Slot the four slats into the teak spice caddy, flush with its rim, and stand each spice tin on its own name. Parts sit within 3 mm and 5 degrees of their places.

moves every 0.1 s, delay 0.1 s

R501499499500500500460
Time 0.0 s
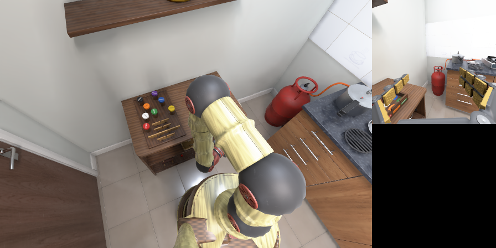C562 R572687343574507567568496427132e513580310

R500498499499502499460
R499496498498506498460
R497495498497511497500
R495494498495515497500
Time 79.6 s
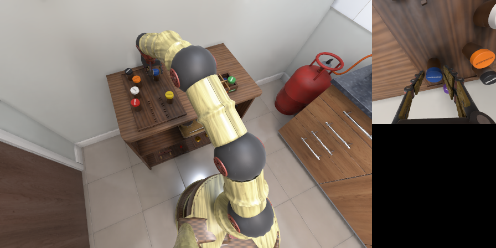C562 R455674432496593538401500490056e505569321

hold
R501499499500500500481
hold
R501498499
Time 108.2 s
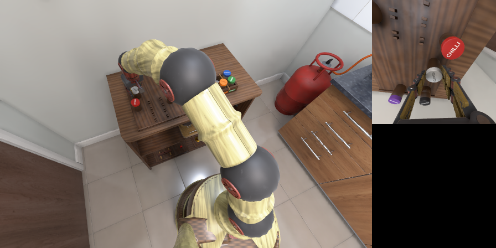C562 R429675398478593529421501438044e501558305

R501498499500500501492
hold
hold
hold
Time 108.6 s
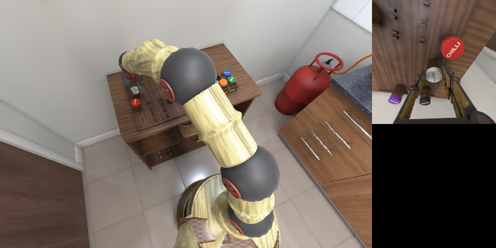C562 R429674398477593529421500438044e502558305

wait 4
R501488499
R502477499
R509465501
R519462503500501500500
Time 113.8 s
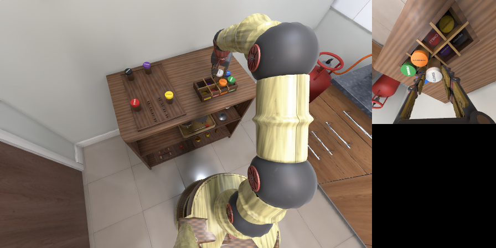C562 R548667423514593533407501538044e543550309

R501503498
R501503499
R500503499
R500504499
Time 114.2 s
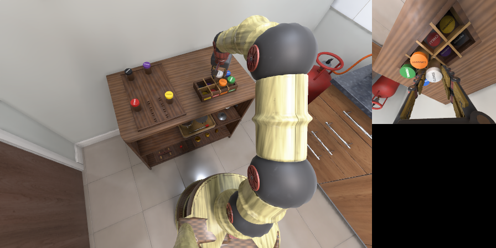C562 R548670423514593533407501537044e543550310

R501503499
R501503499
R501503499
R501504499
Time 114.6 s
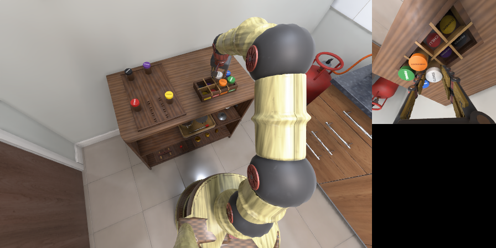C562 R548672423514593533407501537044e543551311

R501503499
R501502499
hold
hold
R501500499500500500512
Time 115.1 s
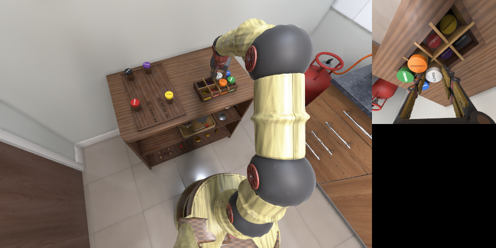C562 R548673423514593533407501538044e543552311

hold
hold
hold
hold
hold
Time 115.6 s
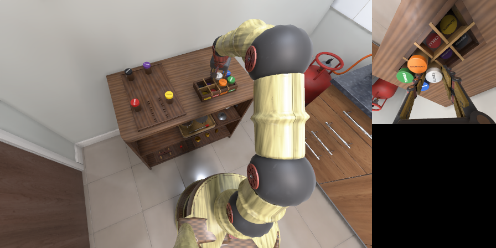C562 R548674423514593533407501538054e543552311

hold
hold
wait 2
R501489499
R500477499
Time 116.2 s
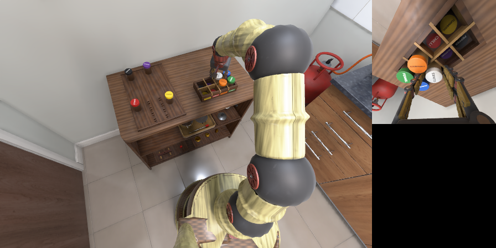C562 R548673422514593533407501537056e543551311

R497464497
R491459495
R478465490500498501500
R465478485499495500500
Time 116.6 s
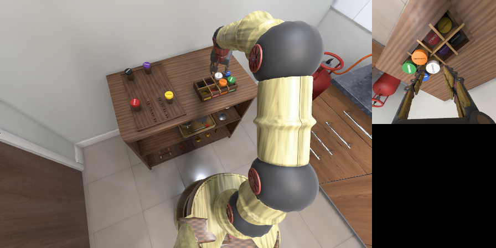C562 R543658421513593533407500537056e541546304

R455490481499490500500
R450497479500486500500
R449500478500484501500
R448500478500483501500
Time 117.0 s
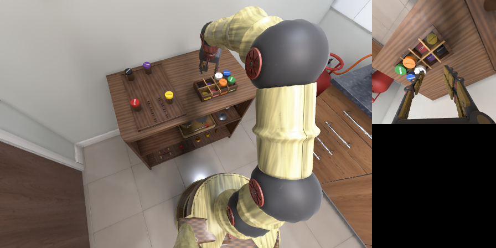C562 R523656413508593535402501519056e536542297

R448500478499483501500
R448500478499483501500
R448500478499483501500
R448500478500483501500
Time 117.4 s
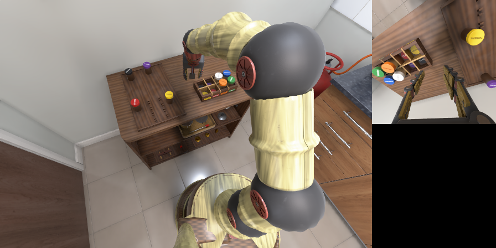C562 R501656404499594535400501495056e531541292

R448501477500483501500
R449501477500482501500
R448500478499482501500
R448499478499483501500
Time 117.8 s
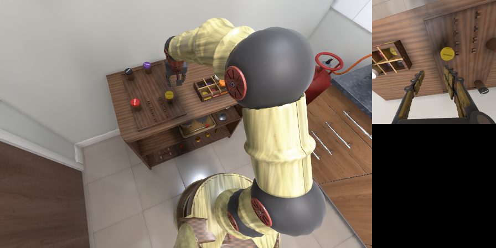C562 R479657395491594534404501470056e526540290

R448500478499483502500
R448500478500483502500
R448500478500483501500
R449500478500483501500
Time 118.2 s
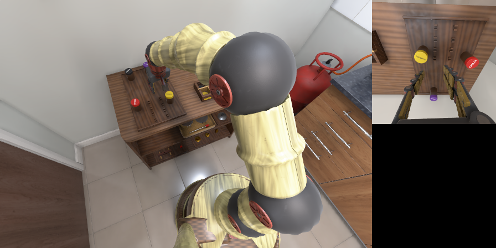C562 R460658388483594531413501451056e519541288

R452500479499484501500
R456500482499487501500
R462503484500492502500
R470508487
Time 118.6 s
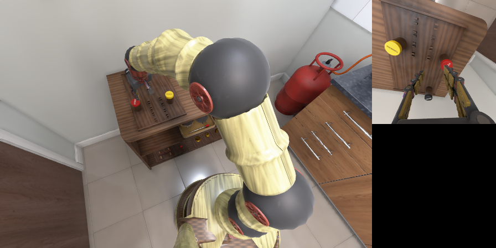C562 R440658380478594526424501434056e513544289

R481513491
R490514495
R497509497
hold
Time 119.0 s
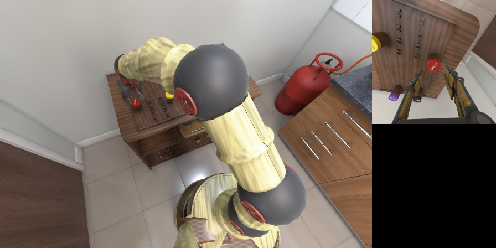C562 R433664377477594526425500433056e509546290

R501498499500500500500
hold
hold
hold
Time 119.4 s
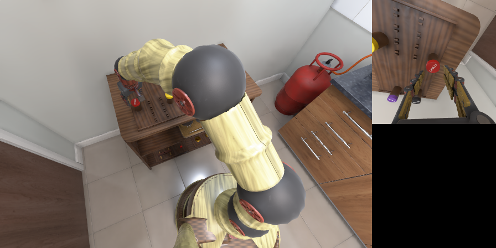C562 R432665377477594526425500433056e509546290

hold
hold
R502505500
R502513501501501500500
R502517500
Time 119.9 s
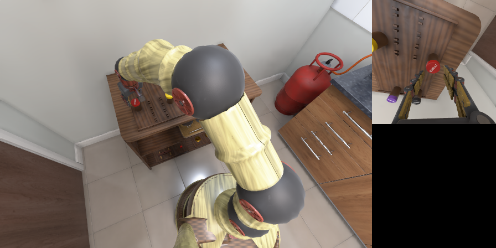C562 R432669377477594527425500434056e508547291

R501515499
R501512499500500501500
R501510499
R501505499
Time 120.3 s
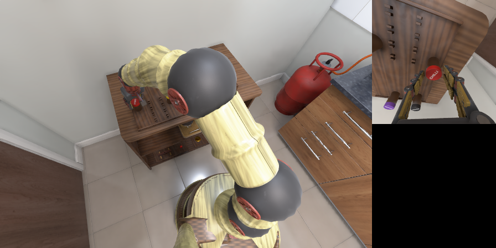C562 R432674377476593527425500434056e506550293

hold
hold
R501498499500500500481
hold
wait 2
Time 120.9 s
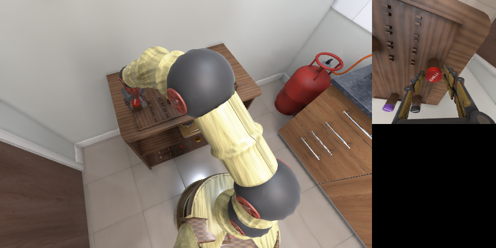C562 R432675377476593527425500434056e506550293

hold
hold
hold
hold
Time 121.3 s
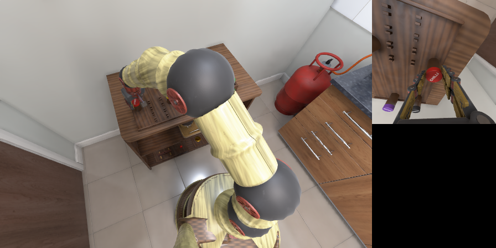C562 R432675377476593527425500434044e506550293

hold
R501498499500500500492
hold
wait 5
R501487499
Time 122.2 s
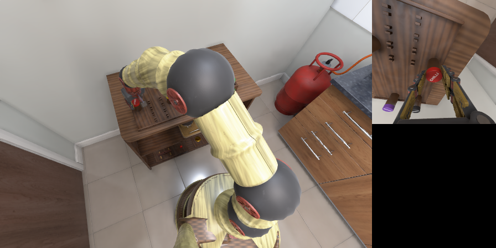C562 R433674377476594526425500434044e506550293

R503476500
R510464502
R519461504500501500500
R532468508500505500500
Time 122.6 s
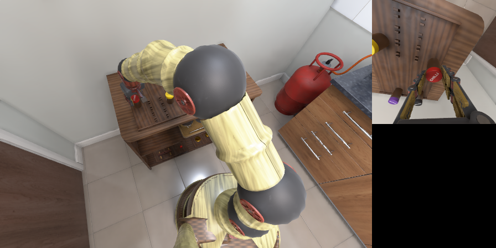C562 R436663378476593527424500435044e512545289

R544481511500509500500
R551491514500514500500
R554493514500518499500
R555494514500520499500
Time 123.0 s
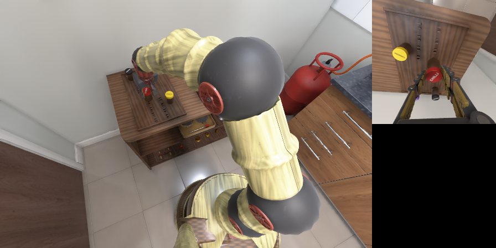C562 R459657384482593531412499453044e520540286

R555493513500520499500
R555493513500520499500
R554493514500520499500
R555494514500520499500
